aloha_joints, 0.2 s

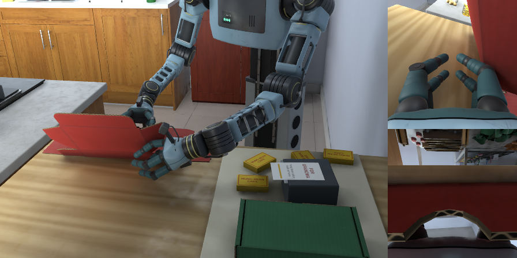R joints -9 25 -21 101 81 -13 -154, 509 -105 28, 79 57 -23, -58 81 0, 108, tips 19 -62 131, 19 62 131, -19 61 131, -19 -61 131. L joints 31 3 3 59 66 -63 25, 649 108 62, 50 -77 -39, -77 -61 20, 13, tips 19 15 131, 19 -14 131, -19 -14 131, -19 15 131. Torso joints 757. Base. Camera 1215 876 616, -63 -64 -44, -70 72 -3
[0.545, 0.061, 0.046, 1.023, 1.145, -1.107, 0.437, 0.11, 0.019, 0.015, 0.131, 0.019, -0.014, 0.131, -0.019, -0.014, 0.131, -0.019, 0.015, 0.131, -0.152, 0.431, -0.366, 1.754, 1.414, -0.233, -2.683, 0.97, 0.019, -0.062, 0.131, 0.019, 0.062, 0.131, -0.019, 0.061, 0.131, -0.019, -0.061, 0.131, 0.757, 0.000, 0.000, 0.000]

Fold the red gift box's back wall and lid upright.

[0.563, 0.018, 0.014, 1.082, 1.052, -1.154, 0.802, 0.12, 0.019, 0.015, 0.131, 0.019, -0.014, 0.131, -0.019, -0.014, 0.131, -0.019, 0.014, 0.131, -0.149, 0.427, -0.374, 1.730, 1.419, -0.232, -2.696, 0.83, 0.024, -0.059, 0.131, 0.019, 0.054, 0.133, -0.019, 0.061, 0.131, -0.019, -0.061, 0.131, 0.756, 0.000, 0.000, -0.001]
